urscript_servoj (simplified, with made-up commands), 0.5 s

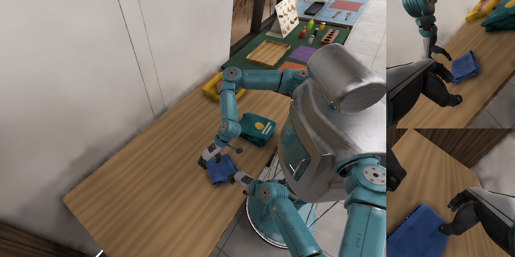R joints 97 23 -101 109 51 -69 78, 497 -23 890, -6 -2 -100, 95 29 -6, 49, tips 15 15 124, 21 79 125, 4 79 125. L joints 89 60 -99 139 45 -45 42, 389 107 906, 9 -11 -99, -61 78 -14, 47, tips 15 -16 124, 21 -78 125, 4 -78 125. Torso joints 265. Base. Camera 548 473 1719, 3 -66 -75, -100 4 -7
right: servoj([1.6963, 0.4083, -1.7699, 1.8965, 0.8835, -1.2086, 1.3661])
right: rq_move(126)
right: set_thumb([0.015, 0.015, 0.124])
right: set_index([0.021, 0.079, 0.125])
right: set_middle([0.004, 0.079, 0.125])
left: servoj([1.5556, 1.0428, -1.7208, 2.4308, 0.7797, -0.7889, 0.7374])
left: rq_move(131)
left: set_thumb([0.015, -0.016, 0.124])
left: set_index([0.021, -0.078, 0.125])
left: set_middle([0.004, -0.078, 0.125])
set_torso([0.265])
set_base([0.000, 0.000, 0.0000])

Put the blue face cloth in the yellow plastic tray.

right: servoj([1.6356, 0.3473, -1.7833, 1.7797, 0.9148, -1.1834, 1.3243])
right: rq_move(123)
right: set_index([0.021, 0.080, 0.125])
right: set_middle([0.004, 0.080, 0.125])
left: rq_move(130)
left: set_middle([0.004, -0.078, 0.126])
